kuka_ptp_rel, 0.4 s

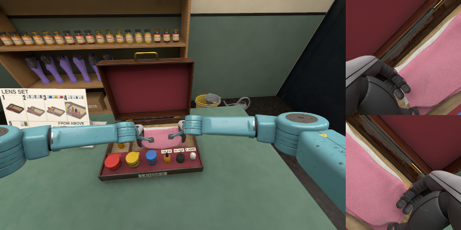R joints 76 25 -99 87 -145 61 -100, 556 -93 52, 0 0 -100, 100 2 0, 28, tips 15 25 125, 21 68 125, 4 68 125. L joints 80 28 -105 91 35 -60 86, 546 117 51, 1 0 -100, -100 -1 -1, 28, tips 15 -26 124, 21 -69 126, 4 -68 125. Torso joints 371. Base. Head -5 42. Camera 131 -7 594, 74 -6 -67, -9 -100 0

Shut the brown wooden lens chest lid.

R: PTP_REL {A1 2.75, A2 1.30, A3 1.06, A4 3.53, A5 2.59, A6 2.87, A7 -0.81}
R: GRIP(27.8)
L: PTP_REL {A1 3.55, A2 1.18, A3 0.22, A4 3.02, A5 3.24, A6 -1.94, A7 -0.88}
